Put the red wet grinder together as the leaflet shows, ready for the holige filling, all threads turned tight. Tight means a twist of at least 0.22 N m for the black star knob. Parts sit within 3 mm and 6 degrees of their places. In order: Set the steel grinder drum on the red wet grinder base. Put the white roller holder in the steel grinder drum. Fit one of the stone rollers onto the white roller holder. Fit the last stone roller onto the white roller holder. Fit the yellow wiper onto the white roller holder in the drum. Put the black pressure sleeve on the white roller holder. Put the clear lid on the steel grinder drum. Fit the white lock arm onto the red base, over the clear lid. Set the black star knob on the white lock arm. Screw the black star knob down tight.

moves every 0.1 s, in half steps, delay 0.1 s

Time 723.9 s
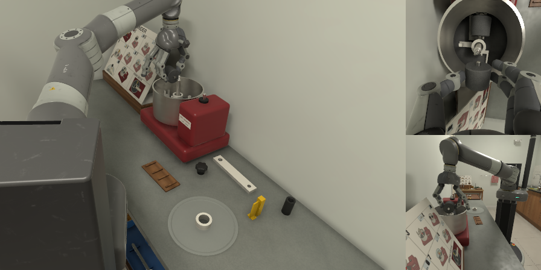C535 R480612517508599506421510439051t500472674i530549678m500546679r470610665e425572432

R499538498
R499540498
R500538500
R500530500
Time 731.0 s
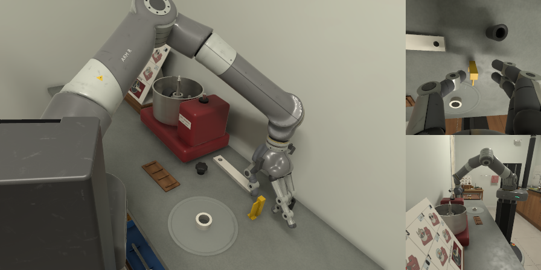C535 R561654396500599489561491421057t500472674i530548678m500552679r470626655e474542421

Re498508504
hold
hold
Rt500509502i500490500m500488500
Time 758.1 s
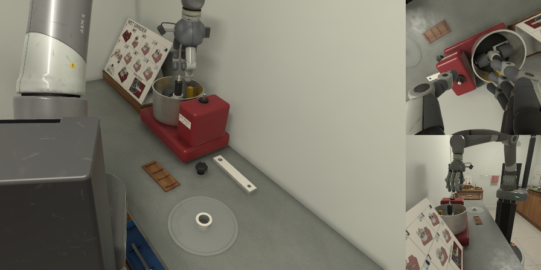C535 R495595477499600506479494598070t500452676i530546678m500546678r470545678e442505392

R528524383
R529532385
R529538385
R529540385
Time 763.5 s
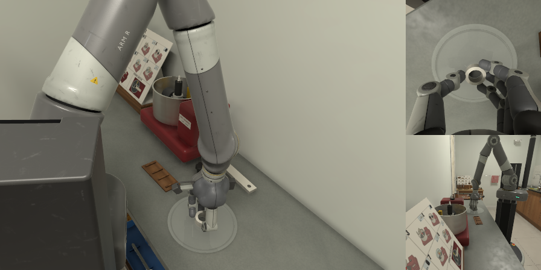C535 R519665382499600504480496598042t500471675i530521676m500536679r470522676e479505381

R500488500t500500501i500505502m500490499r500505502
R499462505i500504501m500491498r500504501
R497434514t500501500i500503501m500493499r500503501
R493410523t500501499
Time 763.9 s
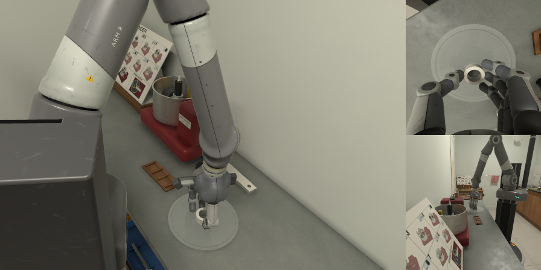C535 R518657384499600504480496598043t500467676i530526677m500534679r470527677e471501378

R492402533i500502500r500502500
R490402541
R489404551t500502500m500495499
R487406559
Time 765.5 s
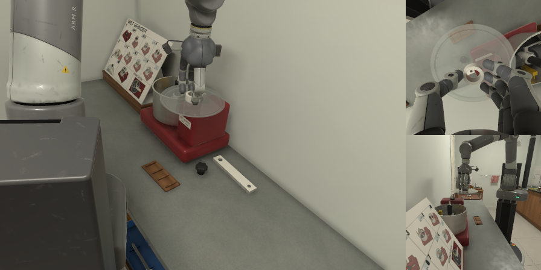C535 R501597454499600503480497598043t500466676i530528678m500532679r470528678e445496377

R474488609m500494499
R474492609t500505499
R474496609t500504499m500495499
R474498609t500503499i500501500
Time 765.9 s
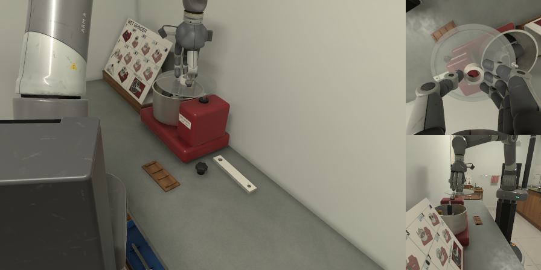C535 R495595479499600503480497598043t500466676i530527677m500533679r470527677e444506394

R475504606t500502499r500501500
R476510601m500495499
R479514585
R486518562t500504499i500499500m500493498r500499500
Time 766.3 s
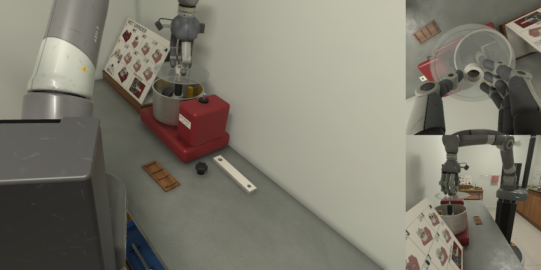C535 R489597501499600502480497598044t500466676i530528678m500533679r470528678e446520410

R494514536t500507499i500498500m500492498r500498500
R498506513
hold
Rt500505499m500494499
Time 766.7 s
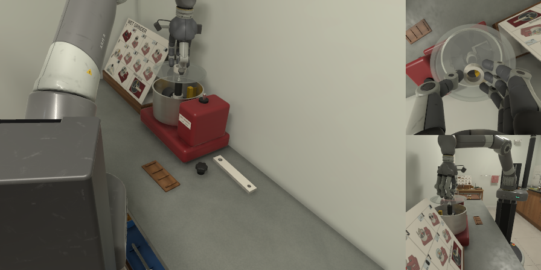C535 R488600505499600503480497598043t500467676i530527677m500533679r470526677e447524414

Rt500503499i500501500r500501500
Rm500495499
Rt500502499i500502500r500502500
R500498500
Rt500502500
R500504500t500504499m500493498r500499500e494508506
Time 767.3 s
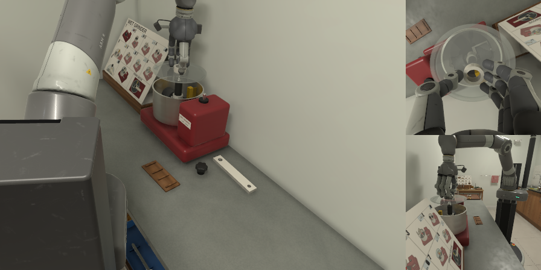C535 R488599505499600504480496598044t500466676i530528678m500533679r470528678e447524413

R499516498497500499500t500506499i500498500m500492498e491510508
R499526498
R500530500r500499500
R500530500t500505499m500494499
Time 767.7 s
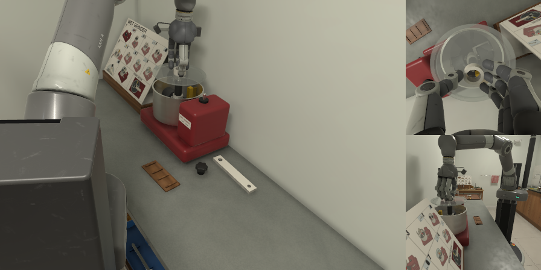C535 R488604505500600502480498598043t500466676i530527677m500533679r470527677e446526415

R499526498t500504499i500501500m500495499r500501500
R499522498t500503499
R500518500t500502500
R500516500i500502500m500495499
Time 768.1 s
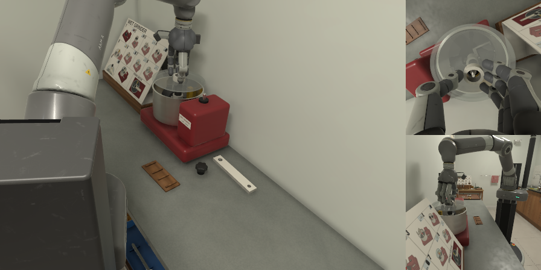C535 R488610505500600502480497598043t500466676i530527678m500533679r470528677e446527416

R500516500i500501500
R499514498t500503499
R499514498
R500514500
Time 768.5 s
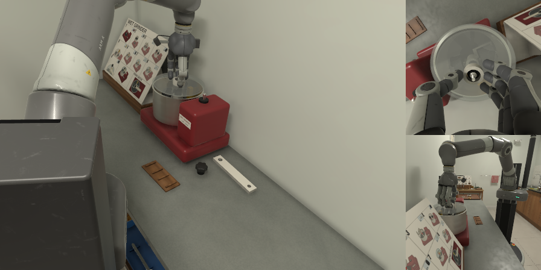C535 R488613505500600502480498598044t500466676i530528678m500533679r470528678e445527416

R500514500t500504499m500494498
R500510500i500499500
Rt500505499m500493498r500499500
hold
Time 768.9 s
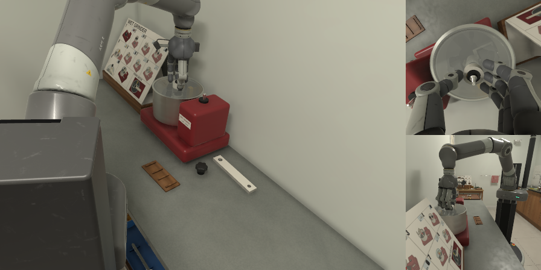C535 R488616505500600503480497598043t500466676i530528678m500533678r470528678e445528417

Rt500505499
Rm500494499
Rt500503499m500497499
Rt500501500m500499500
R500498500t500498500i500502500m500501500r500502500
Rt500497500i500503500m500502500r500503500
Rt500496500i500505500m500504500r500505500
Rt500493500i500509500m500507500r500510500
Rt500491500i500512501m500508500r500512501
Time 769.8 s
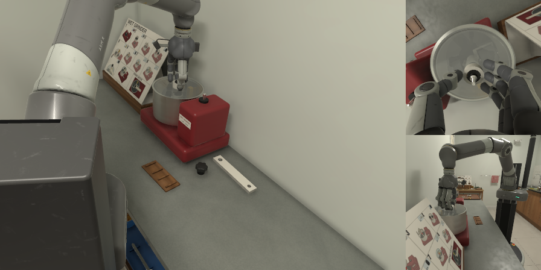C535 R488616505500600503480497598050t500463676i530531678m500536678r470531678e445528416

Rt500493500
Ri500506500m500503500r500506500
hold
R500488500t500502500i500498500m500499500r500498500
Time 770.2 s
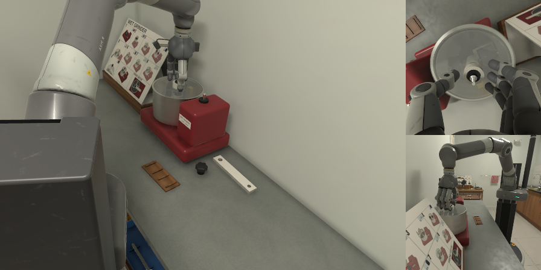C535 R488616505500600503480497598063t500456676i530542678m500542678r470541678e445528416

R500460500t500509498i500494499m500495499r500494499
R506432494499504498500t500503500i500499500m500498500r500499500
R515412482500512500500t500512498i500494499m500493499r500495499
R531410463500520500500t500499500i500500501m500499500r500500501
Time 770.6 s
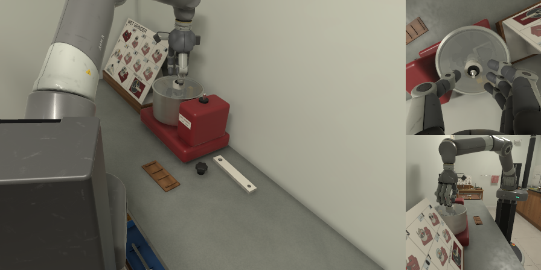C535 R488607505500600502481498598056t500461675i530538678m500540678r470538678e446525415

R556424438500528500500
R571450420498532501500t500495501e507460461
R579478413498534501500i500501500r500501500
R579504410498534501500
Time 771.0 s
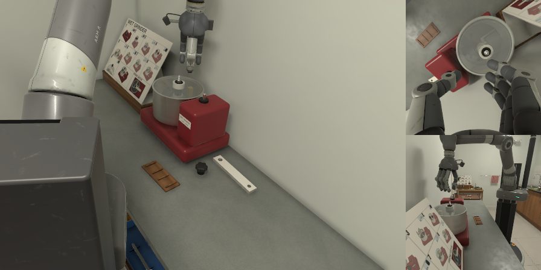C535 R500591492501600503501497600054t500461675i530538678m500538678r470538678e447516406

R581522409498534501500
R580536412497532499500
R575550415497532499500
R569560421500534500500e513500499
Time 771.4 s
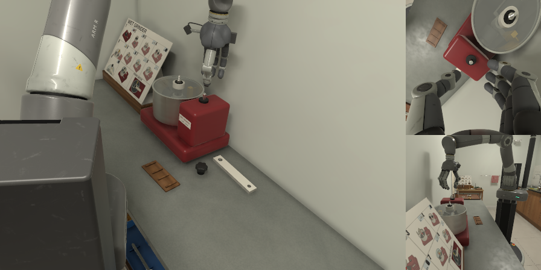C535 R518595472501600502527498596055t500460676i530539678m500538678r470539678e451510399

R567568425500534500500
R563578430499532498500
R559588434499532498500
R551594441500534500500
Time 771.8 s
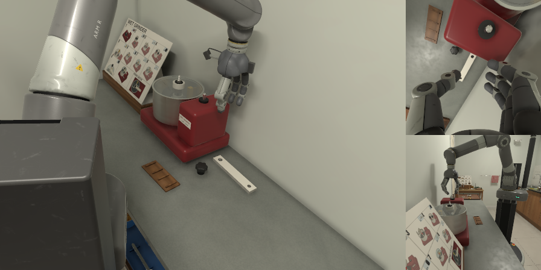C535 R534613453501600502553498585055t500460676i530539678m500538678r470539678e456513402

R546600449500534500500
R539602456499532498500e526544540
R531600465499528498500e524548539
R521588476500524500500e522544533
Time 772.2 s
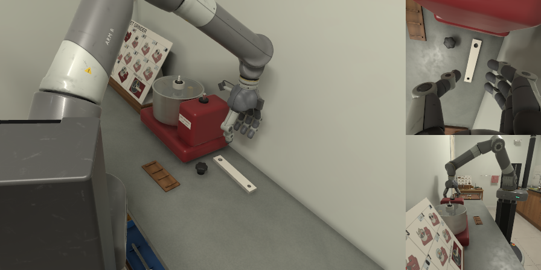C535 R544636442501600501573499568055t500460676i530539678m500538678r470539678e463522410

R512568486502518499500
R506544494501510497500
R501518497
hold
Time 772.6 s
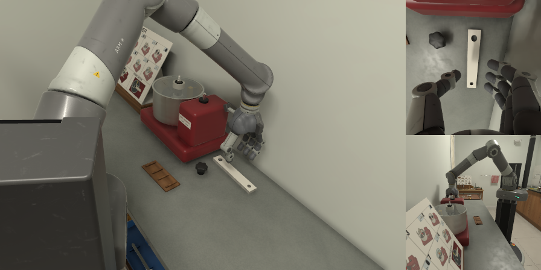C535 R547649440501600501580499559055t500460676i530539678m500538678r470539678e466527414

hold
hold
hold
R500518500
R500538500
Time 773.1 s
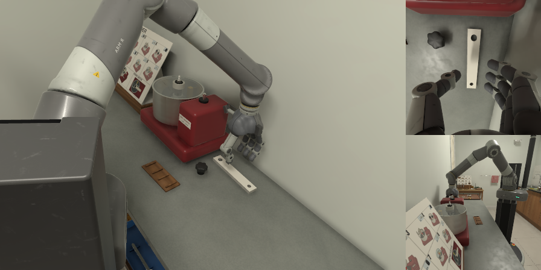C535 R547649439501600501580498560055t500460676i530539678m500538678r470539678e466528414

R500550500
R498550501
R500542500
R500534500
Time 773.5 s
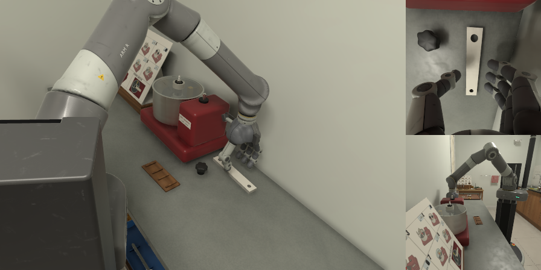C535 R547660439501600500580499559055t500460676i530539678m500538678r470539678e469534417

R500528500
R500520500
R500516500
R499516498
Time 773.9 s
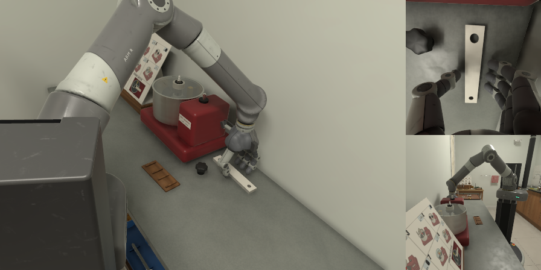C535 R547666440501600501580499560055t500460676i530539678m500538678r470539678e471536418

hold
hold
Rt500505500i500495500m500495500r500495500
hold
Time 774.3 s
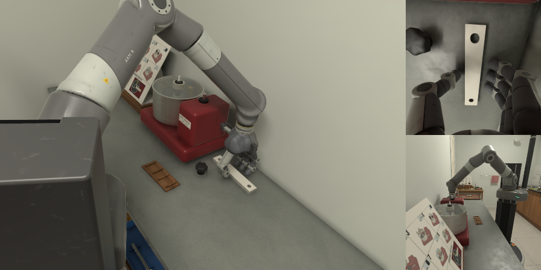C535 R547667439501600501580499560054t500460676i530538678m500538678r470538678e471537418

Ri500495500r500495500
Rt500505500i500495500m500495500r500495500
Rt500505500i500495500m500495500r500495500
Ri500495500r500495500
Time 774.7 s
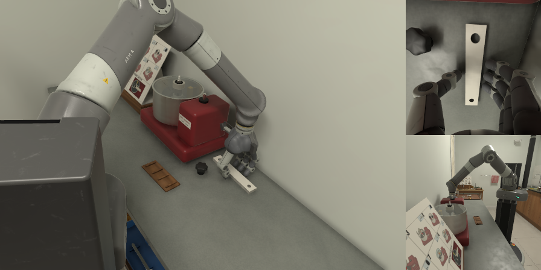C535 R546667439501600500580499560046t500462676i530533678m500531678r470532678e471537418

Rt500505500i500495500m500495500r500495500
Rt500505500i500495500m500496500r500495500
Rt500505500i500495500m500496500r500495500
R501506502502500499500t500501500i500495500m500495500r500495500
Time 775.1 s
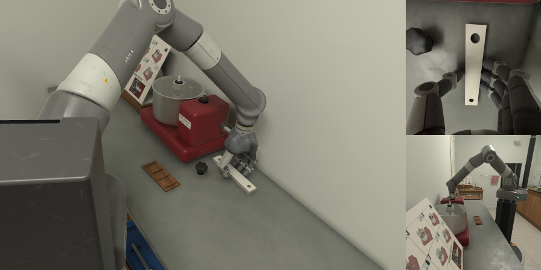C535 R546667439501600500580499560040t500463676i530527678m500527678r470527678e471537418

Ri500495500r500494500
Ri500495500m500496500r500494500
Ri500495500m500495500r500494500
Rt500501500i500494500r500494500
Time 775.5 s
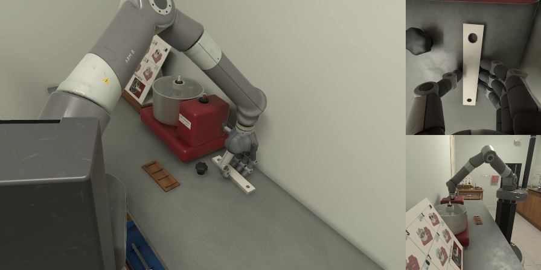C535 R547667439500600500580499560036t500463676i530521678m500522678r470520678e471537418

Ri500494500m500495500r500494500
R500506500i500499500m500495500r500499500
Rm500495500
Rt500506498i500496498m500498499r500496498
Rt500518495i500489496m500493497r500489496
Rt500528491i500484494m500487494r500484494
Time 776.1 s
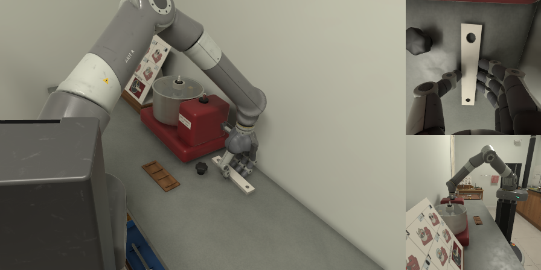C535 R547667439501600501580499560032t500462676i530518678m500518678r470517678e471537418

Rt500532489i500484494m500485494r500483494
Rr500484494
hold
hold
R501490502
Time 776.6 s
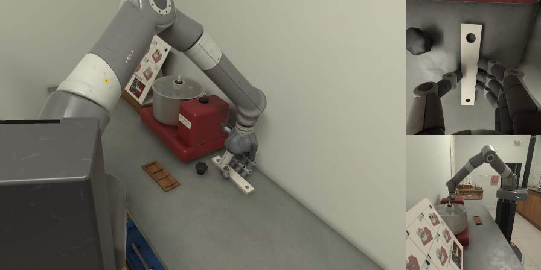C535 R546667439501600501580499560030t500463675i530517678m500516677r470516678e471537418

R500474500
R500460496
R499452494e484476489
R498438489e478466483
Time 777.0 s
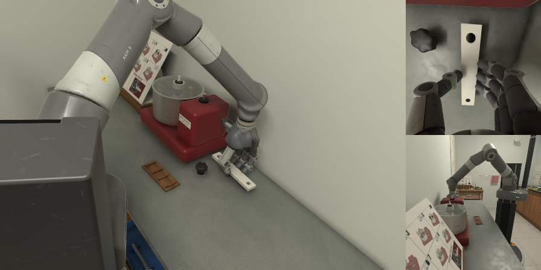C535 R547659439501600501580498560029t500464675i530517678m500516677r470516678e469532416

R495420484
R491402482
R487396487498498501500
R483394494
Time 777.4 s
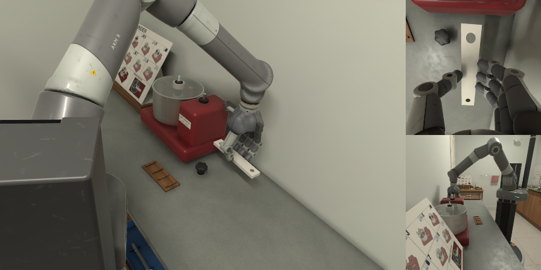C535 R545639435501600501580498560029t500464675i530517678m500516677r470516678e463520408

R477392504
R471394513e458460465
R465398523e458468469
R458406535e464472471
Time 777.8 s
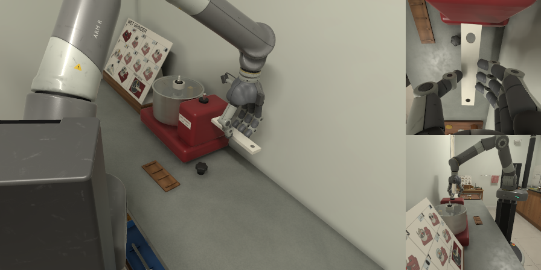C535 R538616438501600501580498560029t500464675i530517678m500516677r470516678e454510399

R452412545498498501500e467478476
R447422555e467486485
R442432563e470494492
R438444572e473502502
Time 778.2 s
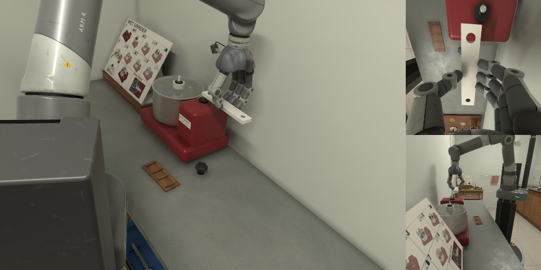C535 R527598449501600501579498561029t500464675i530517678m500516677r470516678e446506395

R434454577e474508511
R433470582e476514519
R434484584500498500500e479522527
R434500584e480528533
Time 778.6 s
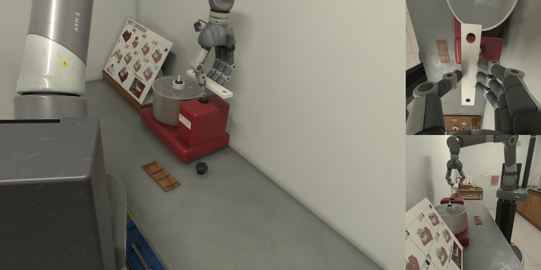C535 R512590467501600500579499561029t500464675i530517678m500516677r470516678e441510399

R436514583e482532536
R440532575e482536536
R449546563e483536534
R466548541e488526526
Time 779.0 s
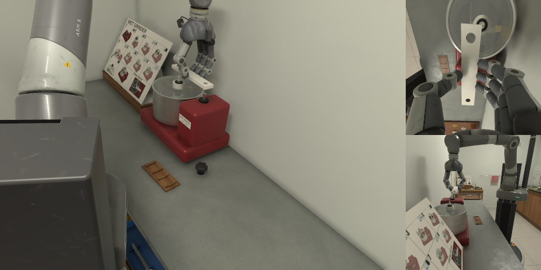C535 R500596482501600500579499562029t500464675i530517678m500516677r470516678e437515405

R483540522503498501500e490516515
R494522506
R500506500
hold
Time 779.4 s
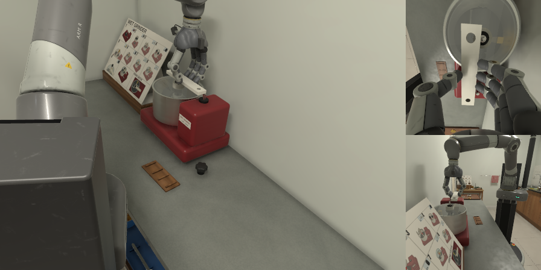C535 R496603487501600501578499562029t500464675i530517678m500516677r470516678e435520409

hold
hold
R511502507498500501500
R522504517
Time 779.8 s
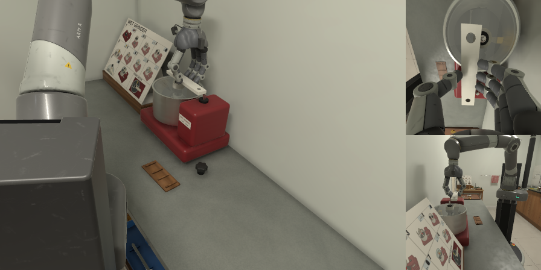C535 R497603487501600501578499562029t500464675i530517678m500516677r470516678e435520409

R530506522498500501500
R525506518499500503500
R512508509
R504510502
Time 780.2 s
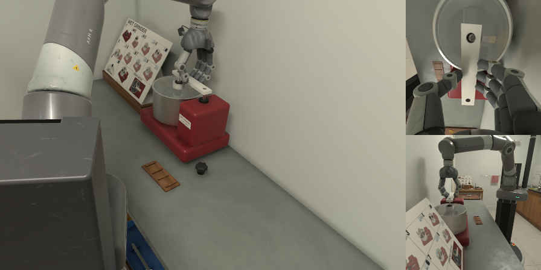C535 R502604491500600499578501562029t500464675i530517678m500516677r470516678e441525414

R500510500
R500510500
R500510500
R500510500
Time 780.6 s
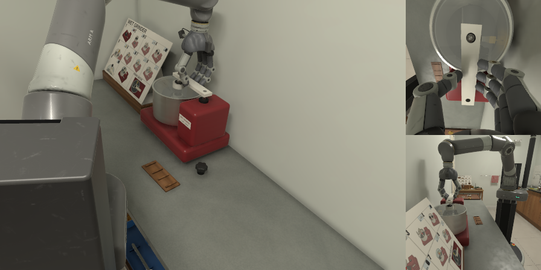C535 R502607491500600500578501562029t500464675i530517678m500516677r470516678e441526415

R500512500
R500514500
R499516498
R499516498
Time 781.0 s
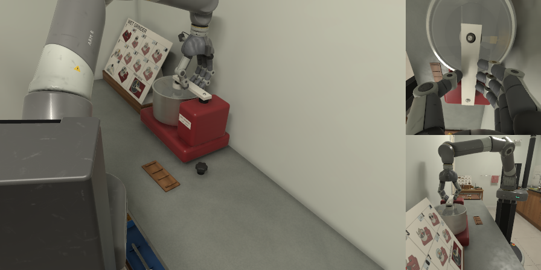C535 R502610491500600500578501562029t500464675i530517678m500516677r470516678e441526415

hold
R500502500
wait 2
Rt500516496i500492497m500493497r500492497
R500500500t500499500i500499500m500499500r500499500
R500498500t500499500i500501500m500501500r500501500
Rt500498500i500503500m500503500r500503500
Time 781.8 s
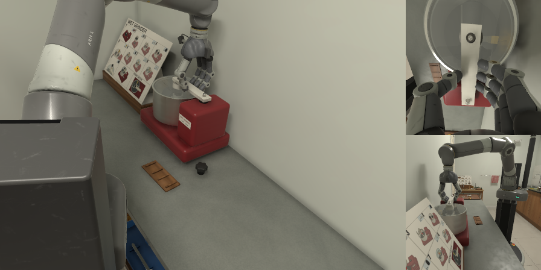C535 R502611491500600500578500562031t500463675i530517678m500517677r470516678e441527416

R500498500t500498500i500504500m500504500r500504500
R500496500t500493500i500513500m500513500r500513500
Rt500491500i500517500m500517500r500518500
Rt500495500
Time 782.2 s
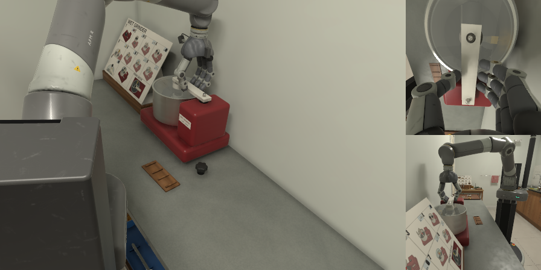C535 R502611491500600500578500562039t500459675i530522678m500522678r470521678e441527415

Rt500500501
Rt500504500
R500496500t500501500i500506500m500506500r500506500
R500474500t500501500
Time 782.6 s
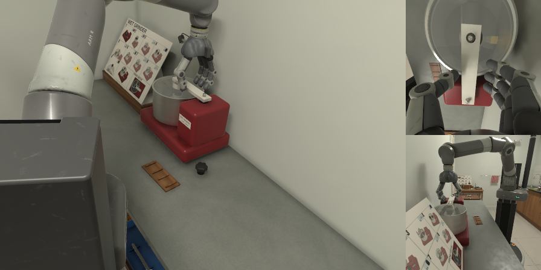C535 R502611491500600500578500562057t500456676i530536678m500536678r470537678e441526415

R500448500
R501434495500510500500
R504432488499522498500
R511434475499536498500e493484488
